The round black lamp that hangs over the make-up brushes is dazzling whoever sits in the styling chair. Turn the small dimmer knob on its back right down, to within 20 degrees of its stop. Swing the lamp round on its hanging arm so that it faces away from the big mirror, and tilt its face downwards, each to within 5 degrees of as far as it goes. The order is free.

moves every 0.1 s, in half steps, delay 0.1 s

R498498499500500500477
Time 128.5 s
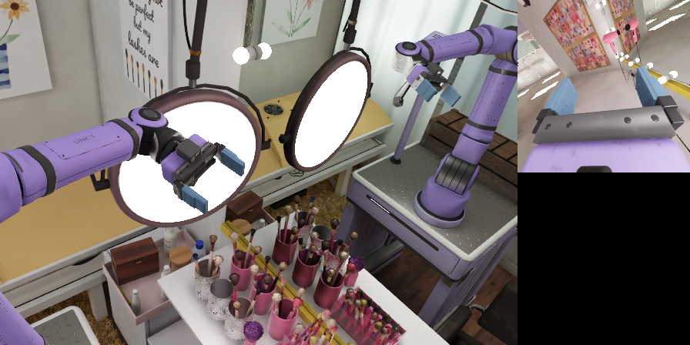C538 R500628399582516445557475578094e405611337

R493494504501496502500
R484486512504488507460
R470474527507478512476
R458462540509468519474
R449454552510460523500
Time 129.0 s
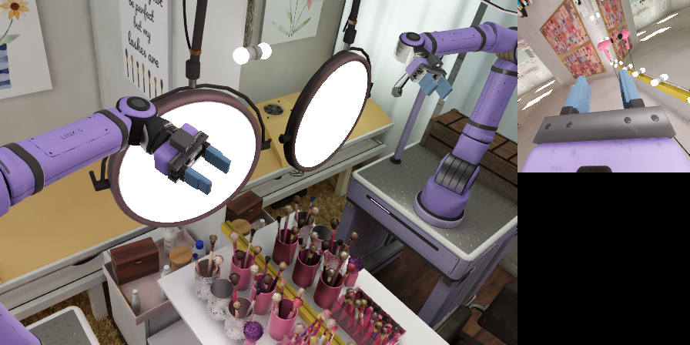C538 R496625404587524456549476584036e404612335

R440450562511456528474
R434448569510456532500
R432450575510458532500
R434456577511462530500
R431462579510466532500
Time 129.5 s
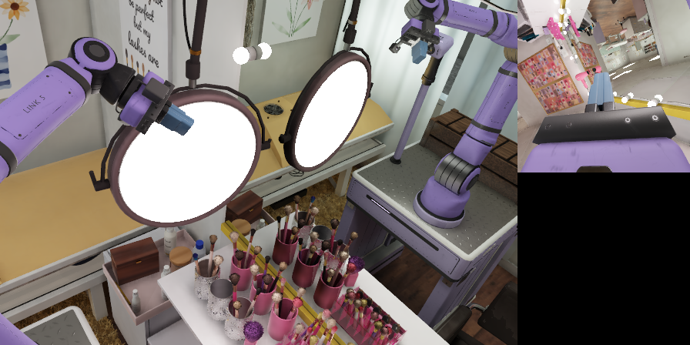C538 R479611423586551495520476595000e407611328

R430466583512472532500
R433472586513478530500
R439480581511488528500
R447490573512496524500
R459496559512502518500
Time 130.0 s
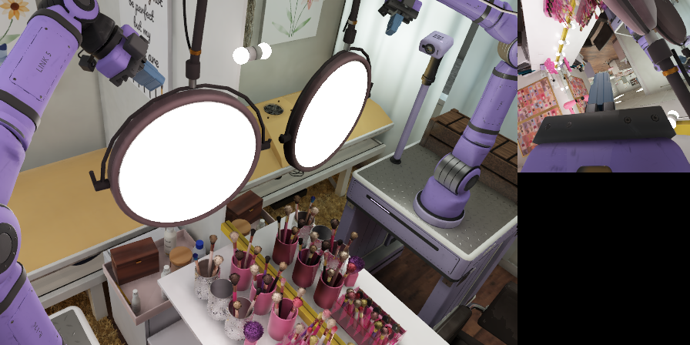C538 R461604445567572517508469595000e421608339

R472498542509506513500
R484500523506504508500
R492500508
hold
hold
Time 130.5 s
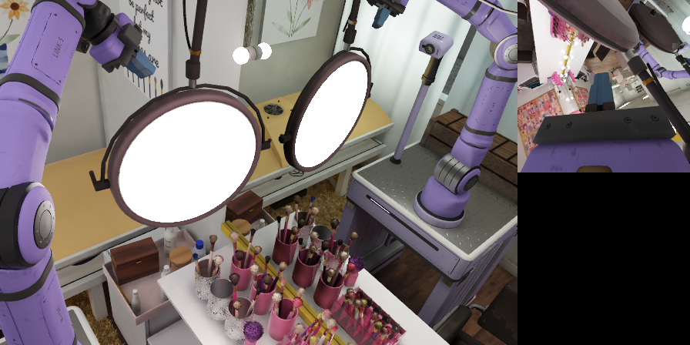C538 R456603454562576520513464593000e430607348

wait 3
R497498497
hold
hold
R498498499
R493500512505506503500
R487504532511514505500
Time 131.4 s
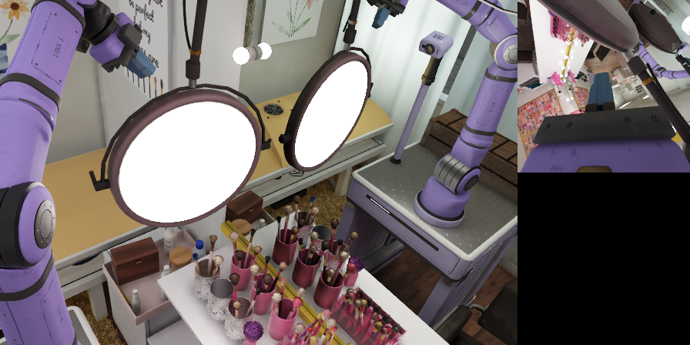C538 R456603454562576520514464592000e430607348

R485514554519524507500
R483522572528536510500
R483532578535548509500
R485542579539560508500
R489550572544572506500
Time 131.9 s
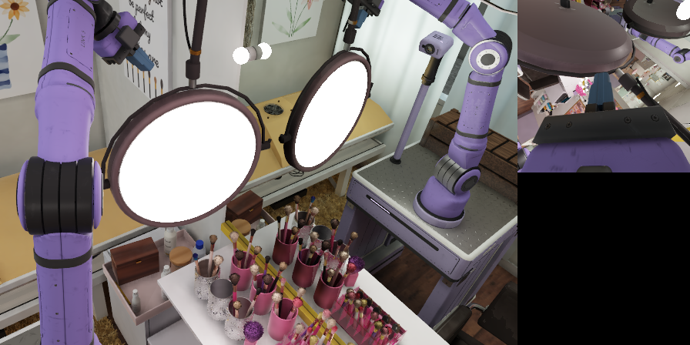C538 R452610472562576518546446571000e442609366

R494556561545580502500
R500560546547584496500
R506560533546584492500
R505554518542580491500e488520551
R508550510539576488500e473516540
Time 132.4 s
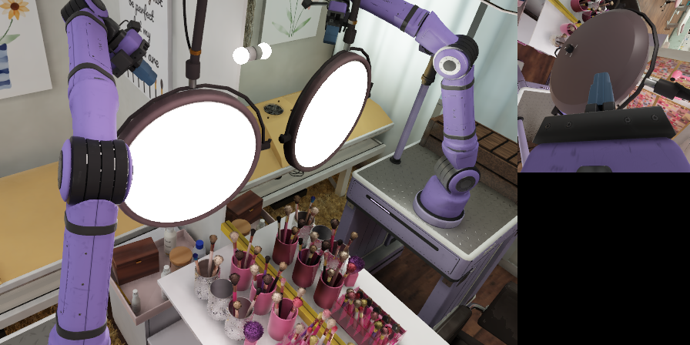C538 R452626486571570498570429495000e446616389

R506538500530560487500e469510525
R505530495523546490500e477506517
R504524493519538491500e482506514
R503518495515530492500e484506512
R502516492512528493500e487504509
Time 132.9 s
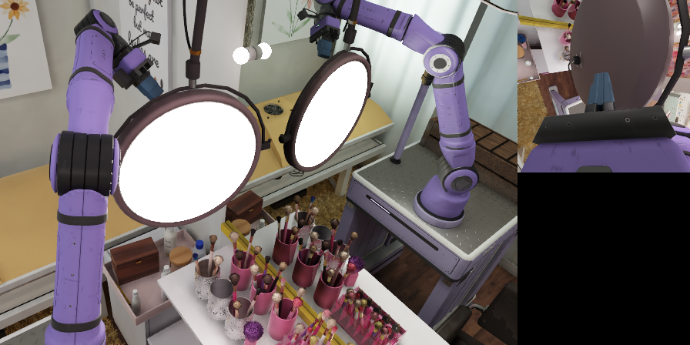C538 R454636486573565479548430447000e440619396

R504514493512526493500e485504508
R502514492510524492500e480502505
R503514490510524492500e476502504
R503516490511524490500e476502504
R503514490511524490500e476504506
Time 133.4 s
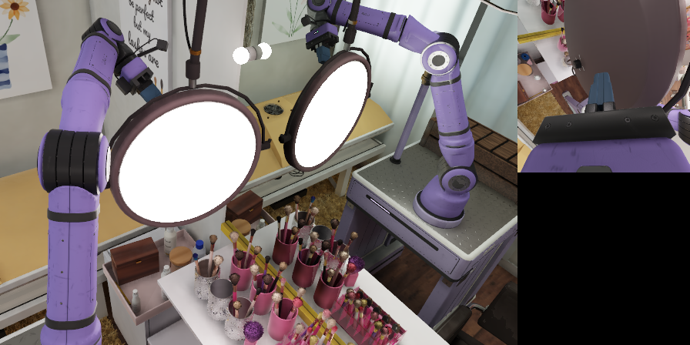C538 R455640485571563468527434430000e435620398

R503514490511524490500e476504506
R503514488511524490500e476504506
R503514488511524490500e476504506
R503514488509524490500e476506506
R504514486509524490500e476506506
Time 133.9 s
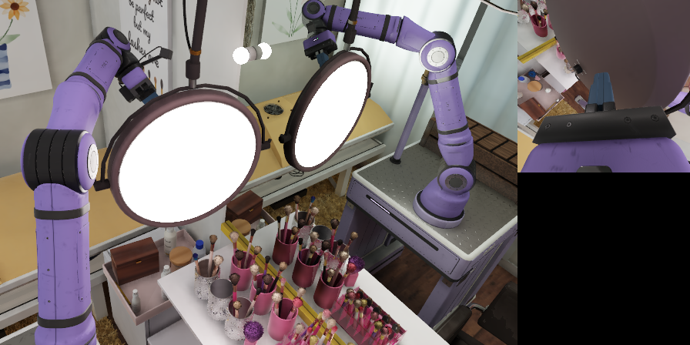C538 R457645483568560458504440420000e428621399

R504514486509524490500e474506505
R504514486509524488500e474506505
R504516485509524488500e474506505
R505514483509524488500e474506505
R505512481509522488500e479506503
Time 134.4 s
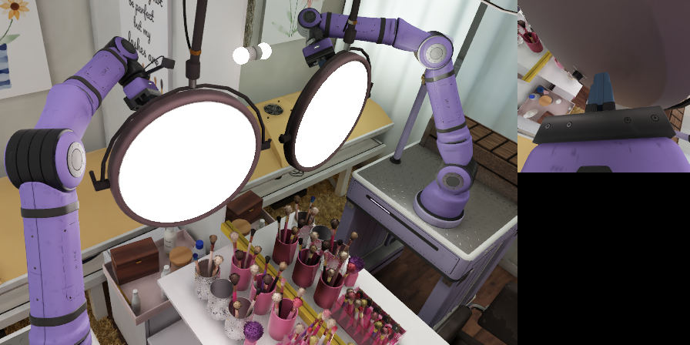C538 R458650479563557448479448417000e421623401

R511508476506514493500e490496491
R517500469503506497500
R521494462508506492500
R521492460515510483500
R522496456520512480500
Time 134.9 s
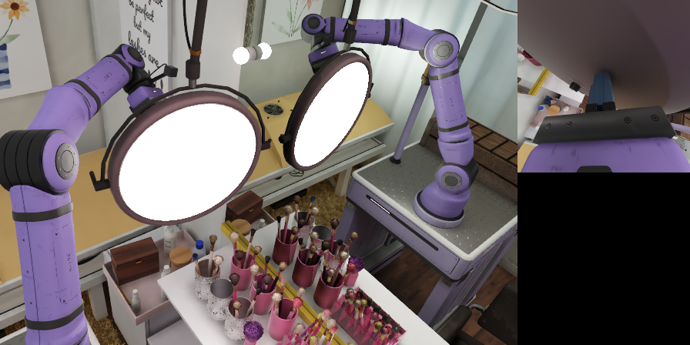C538 R463651472562556445465456417000e419621397

R523498452522512479500
R523502452523514477500
R520504456525516478500
R516504463519512482500
R512506472511506490500
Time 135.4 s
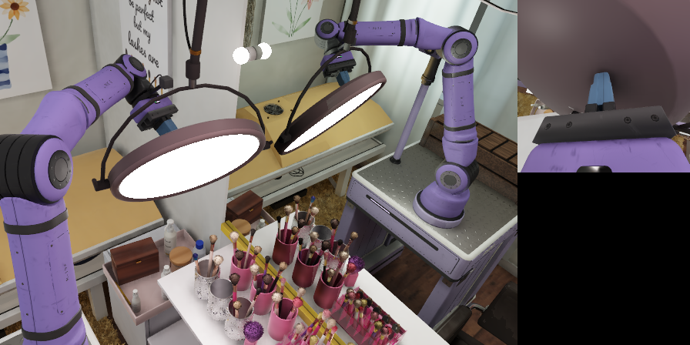C538 R469651462567554448449483416000e421615385

R507506481505504495500
hold
hold
R500506506498508499500
R500508525496518499520
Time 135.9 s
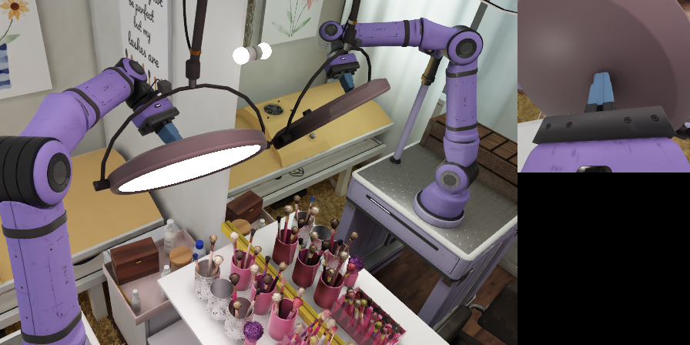C538 R470651460567553448446488417000e422614382

R494512544496524499500
R489514555498528499527
R489514549498526499500e477550585
R493514535501520498520e461548568
R491512525503514497500e452546555
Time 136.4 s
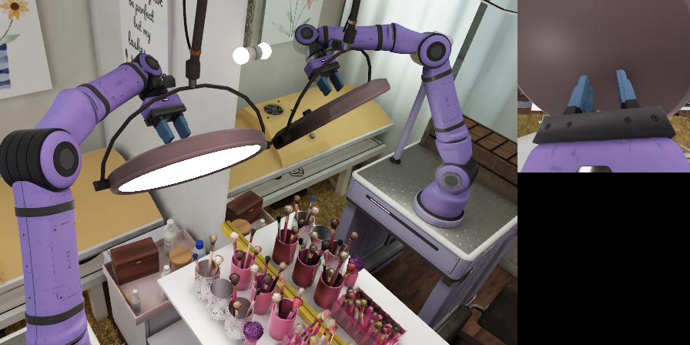C538 R468655472554551433428486432050e418624403

R490512520503512495500e455544546
R493512519505512495500e461544543
R493512517505512495500e464544542
R493514517506512493500e464546540
R493516517508512492500e466550541
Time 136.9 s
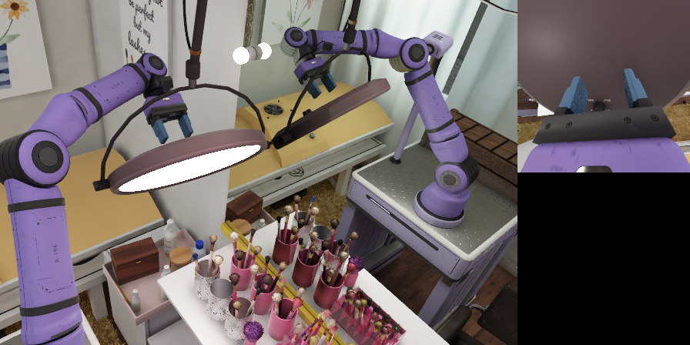C538 R467659479547552429420492441059e406636416

R493518517509514490500e469550539
R494520515511516489500e471552540
R493524517514516485500e474552536
R493528517518520480500e476552535
R492536521526528472500e480552534
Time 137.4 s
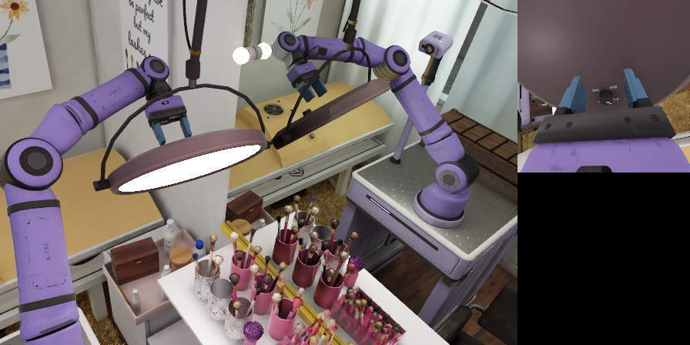C538 R465665484543555429412508453059e398650426

R492544523532534465500
R494548521536540460500
R495546517538542460500
R497532512529532469500
R498518506520522479500
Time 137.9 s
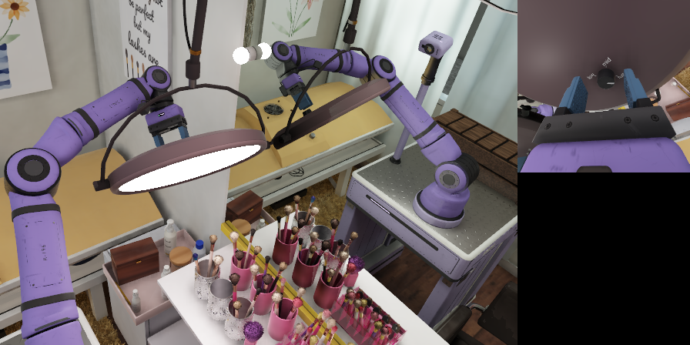C538 R464678491539563433412547493059e393664435

R500508500511510489500
hold
R499498498500500500500
hold
R499496496501502498496
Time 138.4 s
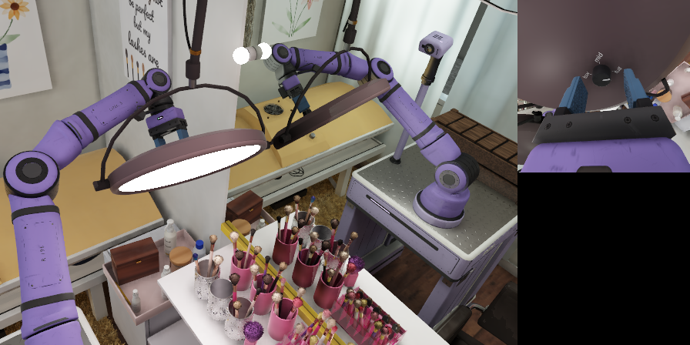C538 R464680492539564434416554503059e392667436

R502496494509514484500
R505496491518528470500
R506500487526540457500
R506506485530548450500
R506508487526542457500
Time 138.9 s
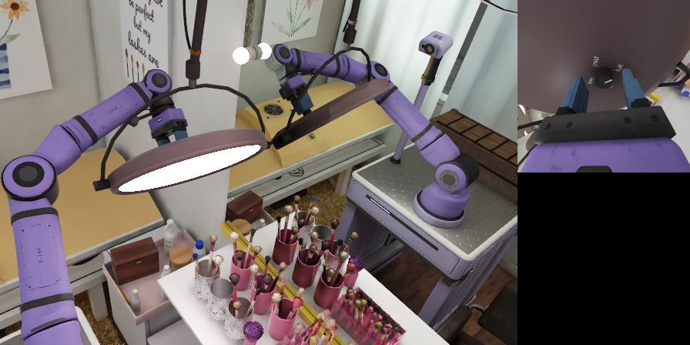C538 R465680490540564434436571530055e390672438

R503506488519532468500e490550520
R503504490512522478500e494554521
R502502492507512488488e497544518
R502500494504506493500e499526510
R499500496501502496476e499514504
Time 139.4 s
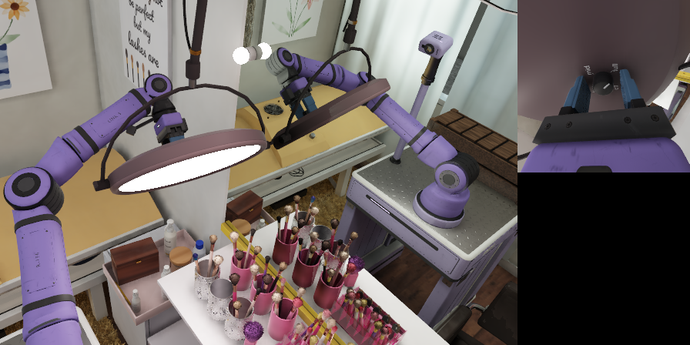C538 R466682488539564434464577553043e387684443

hold
hold
hold
R499498498499498504493
R499498498492486514500
R499498498484472529500
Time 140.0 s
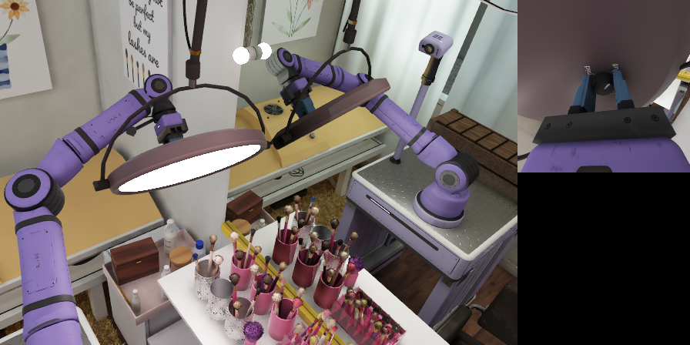C538 R467682488540564434462577552031e387686443

R499498498472454549500
R499496498464440563500
R499496498463436569500
R499496498460436570500
R499494498460434570500
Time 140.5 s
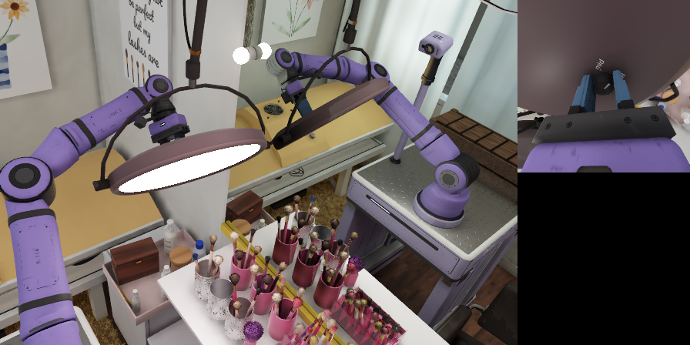C538 R466682488540563434414552498031e388673438

R499494498461436568500
R499494498460436570500
R501494496460436570500
R501494496458434570500
R501494496459436568500e534458482
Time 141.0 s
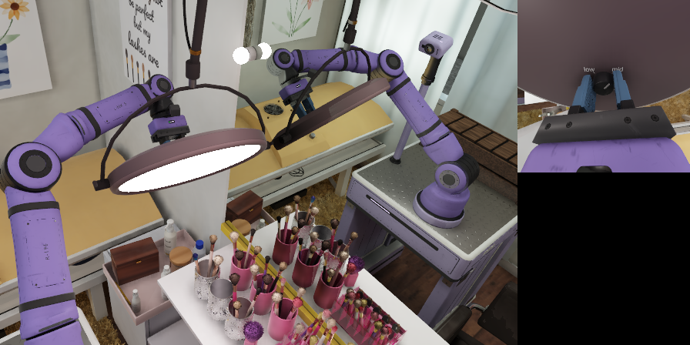C538 R466682488539564434426480436031e395656430

R501494498461436568500e534462482
R501494498461434568500
R501494498461434568500
R501494498462436564500
R501494498469448552500
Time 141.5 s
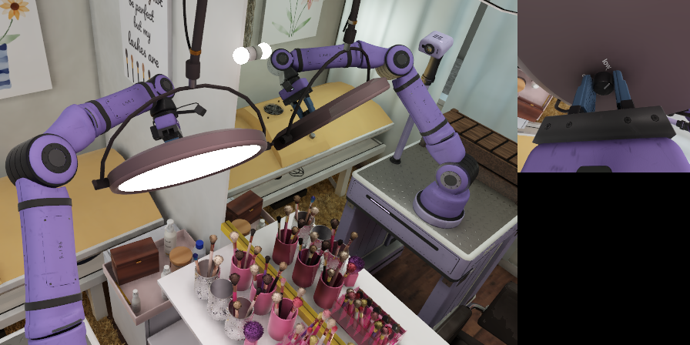C538 R466682488539564433503427432031e405646425

R501494498479462538513
R501494498488480520500
hold
hold
R499498496503504497500
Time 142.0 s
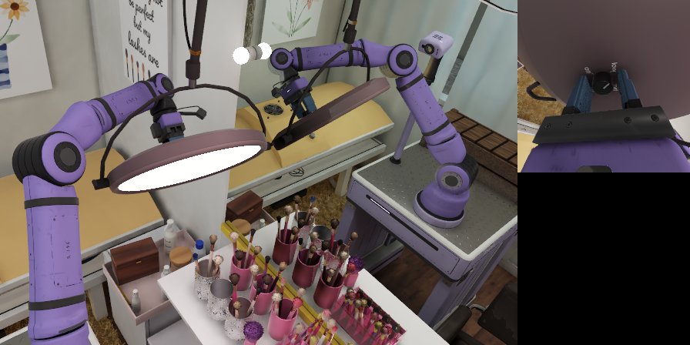C538 R466682488539564434536423447044e411642423

R499498496510516484500
R499498498519530468500
R499500498530546450500e468524512
R499498498537560438500e458532516
R497498497541566432500
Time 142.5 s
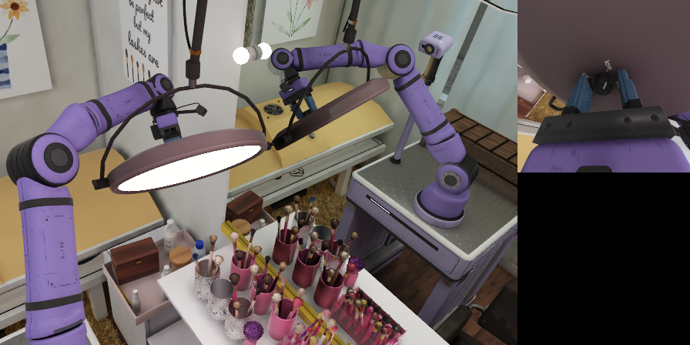C538 R467682488540564434496430429044e407644425

R499498498542568430500
R499498496541566432500
R499498496538560436500
R497498497531550448500
R499498498522536463481
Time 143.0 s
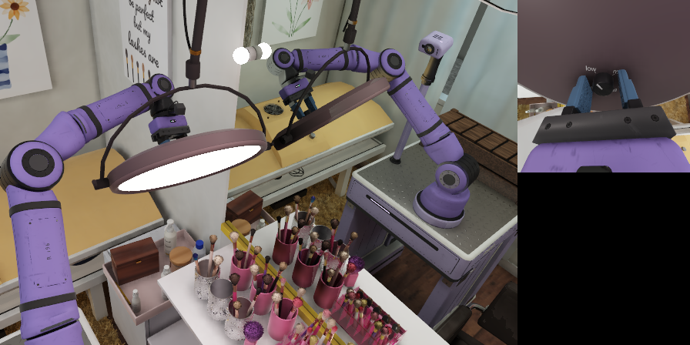C538 R466682488539564434423484439044e397655430

R499496496512518480500
R499496496504506493500
hold
R499496496499498504500
R499496496491484516492
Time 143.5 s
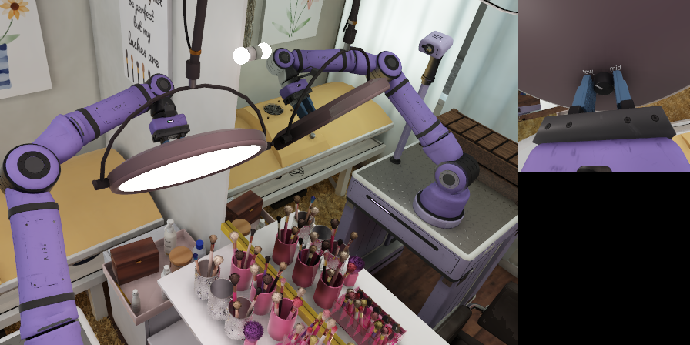C538 R466682488539564434415499448031e394658431

R499496496481470532500
R499496496471452548500
R499496496463438562500e529464483
R499496496458434570500
R499496496458434570500
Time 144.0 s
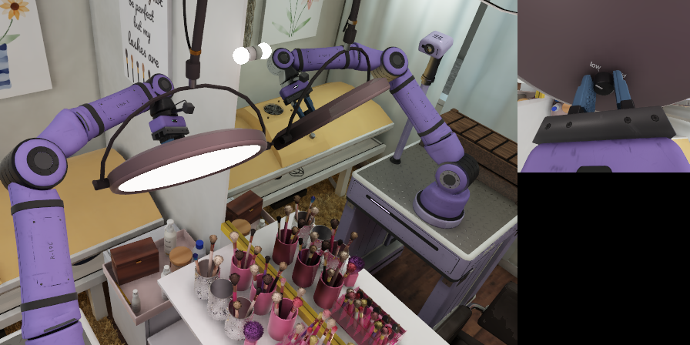C538 R466682488539564434452454426031e399651428

R499496496459434568500
R499496496460436564500
R499496496468450551500
R499496496478464537500
R499496496486480521500
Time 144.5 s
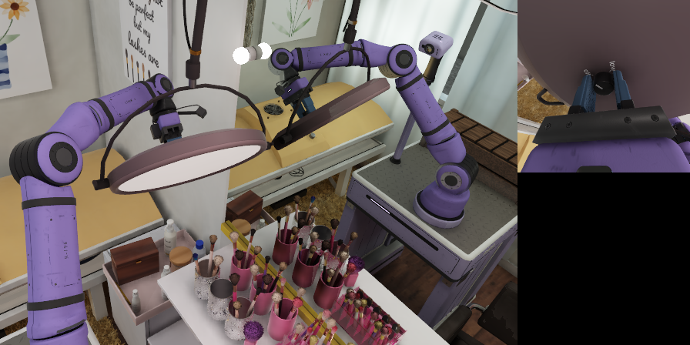C538 R466682488540564434528423442031e409643424

hold
hold
R499490498
R498486499501502498517
R498484499
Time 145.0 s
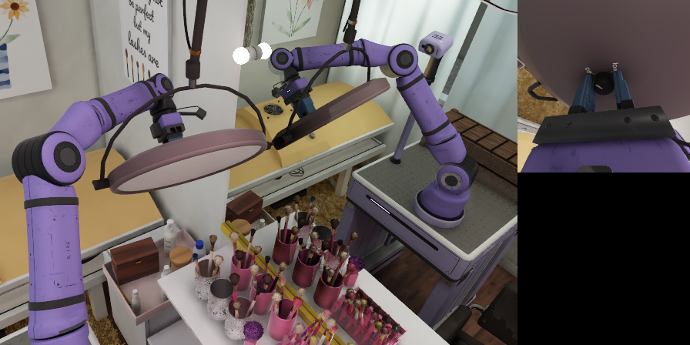C538 R466682488539565435536424446031e411641423

hold
R499498498498500499500
R497498497498498501514
R493494496498492508500
R486486496495482517500
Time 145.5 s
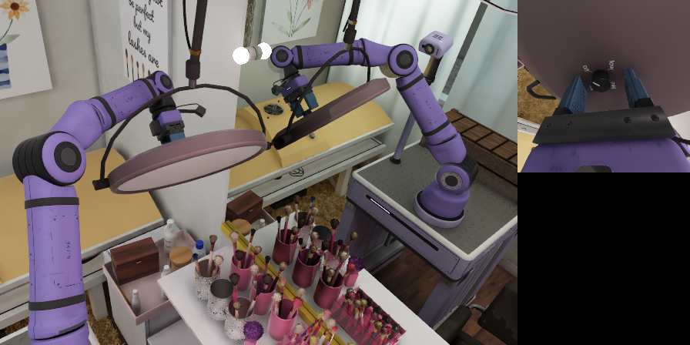C538 R466680489539564434537423447062e411642423

R477476494492470529500
R467468491488458536500
R460458487487448542500
R457452484484442545500
R456446478482440545500e508460448
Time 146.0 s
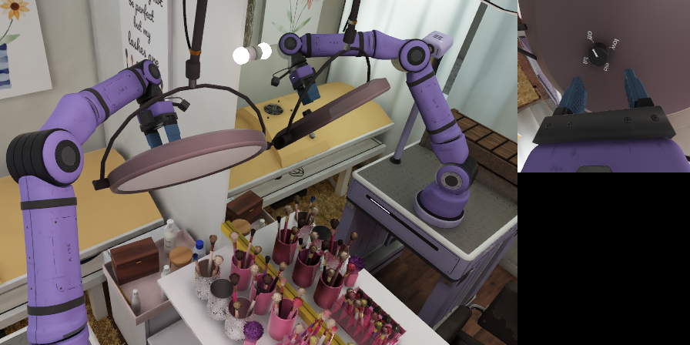C538 R458672487541571443574438476062e413634415

R455442473482438543500
R454442469481436540500
R456440463479436538500
R457436459480436536500
R458434456479434534500
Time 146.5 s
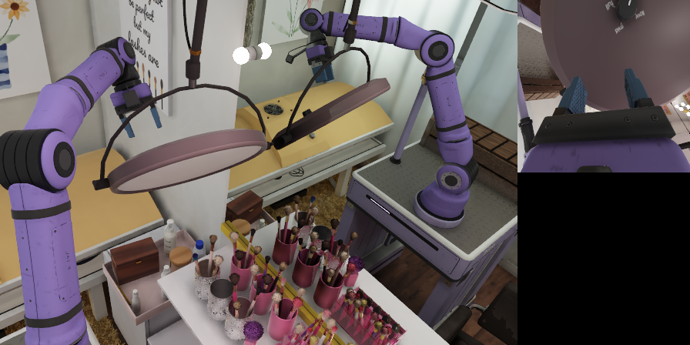C538 R446657479543578454589473537062e417623400

R462434450478432529500
R465434447477430525500
R471436440473428522500
R477442438473430517500
R490450435472430513500
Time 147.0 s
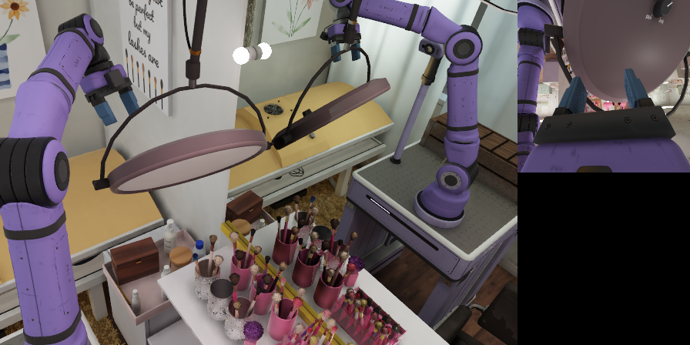C538 R437639466549581467548507588062e422614381

R506462438471430507500
R527484445472434497500
R541504457477442492500
R541514472484458491500
R533514484492476492500
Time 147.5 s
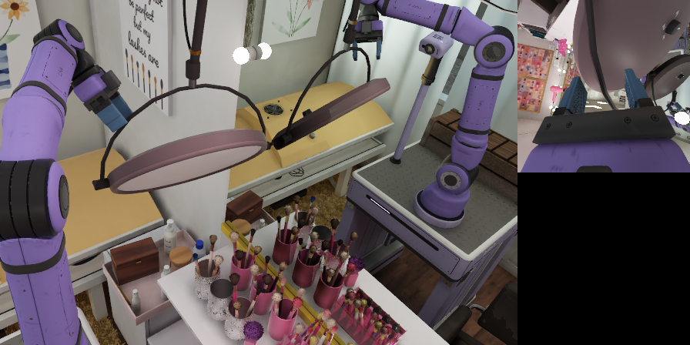C538 R443635452564574482491531595062e431608361

R518508495497490495500
hold
R498500499500500500500
R496500499
hold
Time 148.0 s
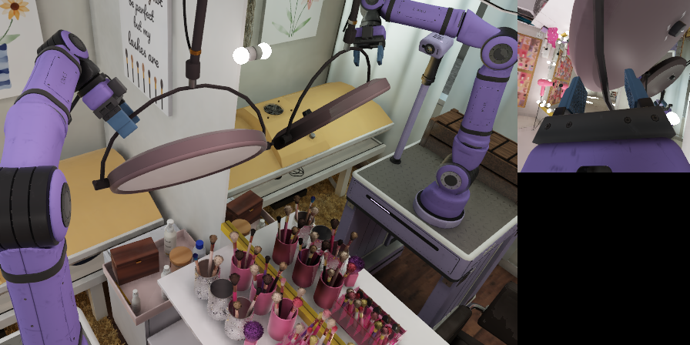C538 R446637451568572485485534593062e433607357

hold
R499498498500500500460
R499498498500500500460
R499498498500500500460
R499498498500500500472
hold
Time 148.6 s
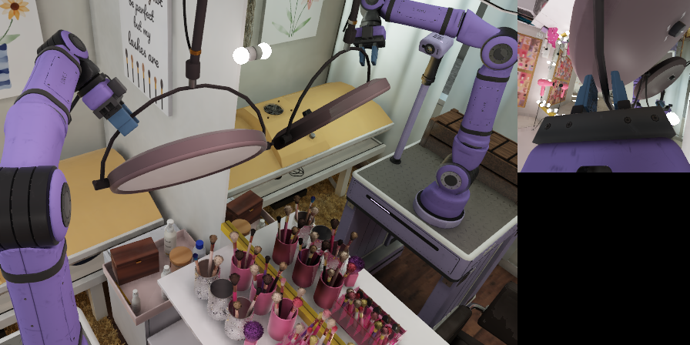C538 R446637451568572485485534593018e433607357

hold
R493498504502504499500
R485500519507512498496
R476500541511520497500
R471500561518528495500
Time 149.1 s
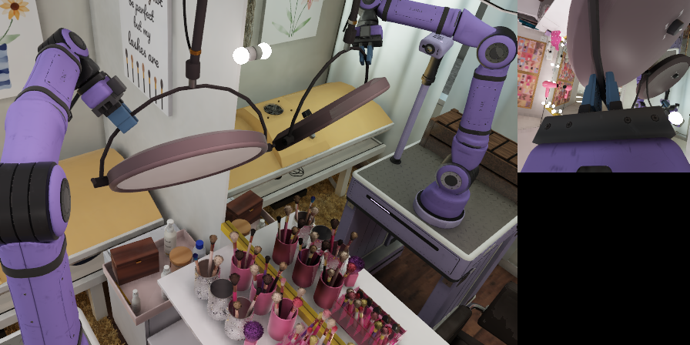C538 R445637454567572483491531595010e432608359

R475500576522532494500e454522585
R484500583525534492504
R496500586525538490500
R506500585525538490500
R517500583525538490500
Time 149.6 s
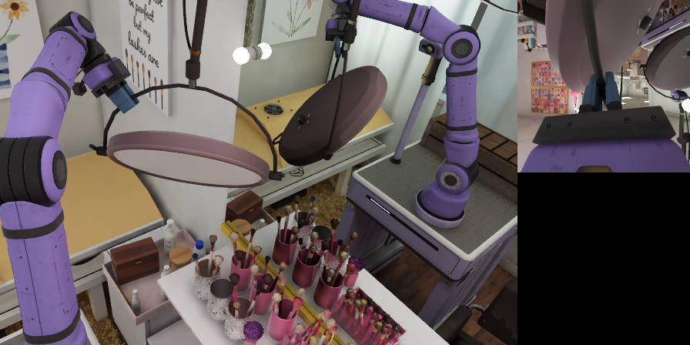C538 R441637475565572475525511596010e421614382

R527500578525536490500
R528500564522532489500
R525500544517524490500
R519500530512518493500
R514500518510512494500
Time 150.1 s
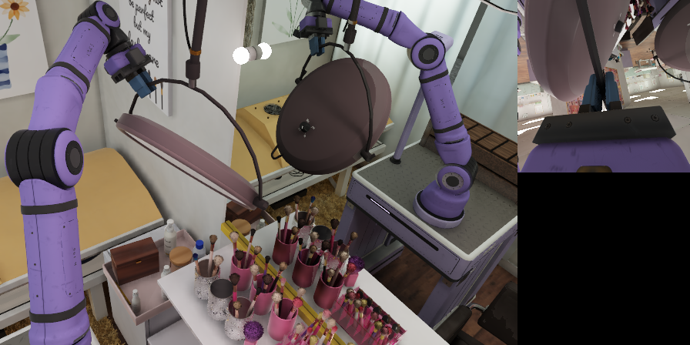C538 R448637493562573470551492585010e418626406

R508500510505508495500
hold
R501500502503502497500
hold
hold
R499498498500500500500
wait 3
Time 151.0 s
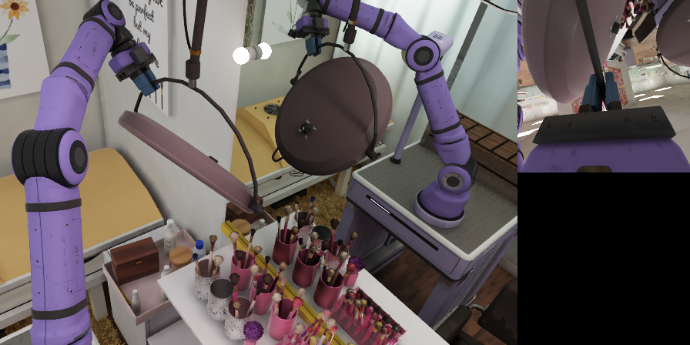C538 R449637494561573469554490583010e419628409

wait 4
R499498498500500500530
hold
hold
hold
R497496497500500500520
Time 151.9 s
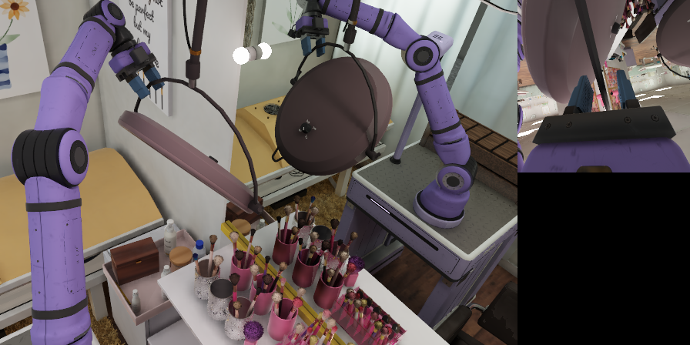C538 R449637495561573469554490583040e419628409

R493490502502498499500
R487482509504496499518e484512512
R480474511504494501500e470520519
R475470510503492503500e459526522
R473466507501490502516e454530525
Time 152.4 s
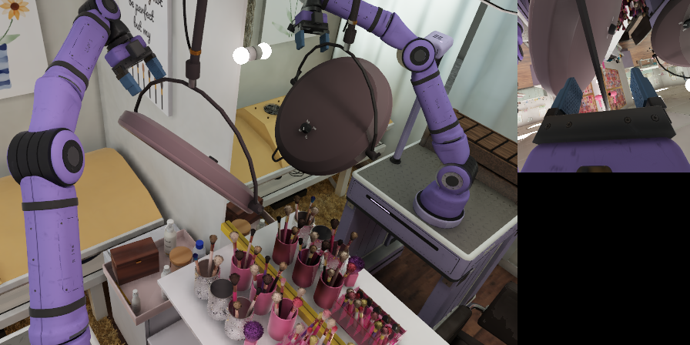C538 R446633497562574473551489585078e416631412

R475464508501486502500e456532525
R477464508501482502500e460534525
R476464504502480501500e470528521
R481468501500482500500e487514511
R490474499500486500500
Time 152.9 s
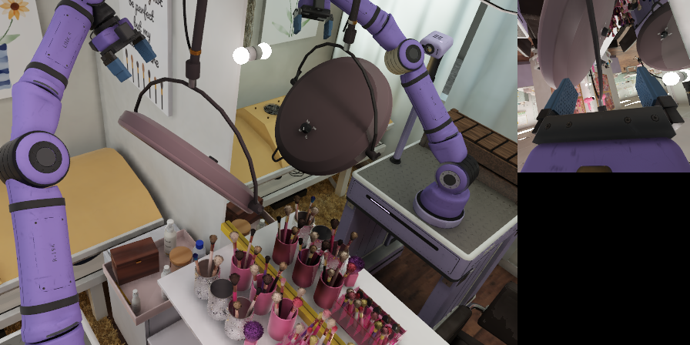C538 R440624500564575483538488592094e405639418

hold
R499494496
hold
hold
R499498498
hold
